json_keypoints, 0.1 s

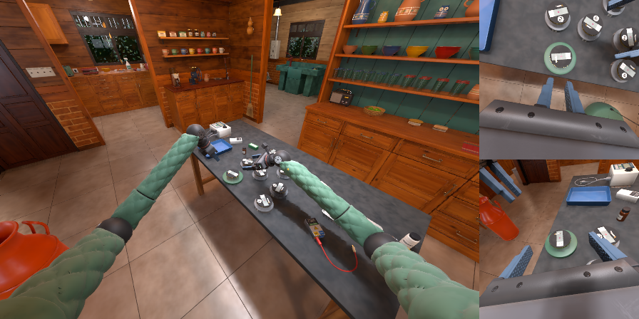R 899 -111 180, 52 71 -47, 82 -56 6, 110. L 906 83 217, 25 -37 -89, -84 -55 0, 23. Camera 153 -7 755, 80 -5 -59, -6 -100 0
{"right": {"points": [836.8, -196.3, 236.3, 845.5, -74.1, 176.1, 952.6, -147.3, 183.3]}, "left": {"points": [876.3, 127.9, 323.8, 888.2, 71.0, 216.6, 924.4, 94.8, 216.7]}}

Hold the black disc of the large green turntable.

{"right": {"points": [852.1, -166.3, 203.7, 859.1, -45.1, 141.4, 965.8, -119.2, 144.7]}, "left": {"points": [894.0, 95.1, 293.3, 909.5, 53.8, 181.2, 926.4, 65.2, 181.2]}}
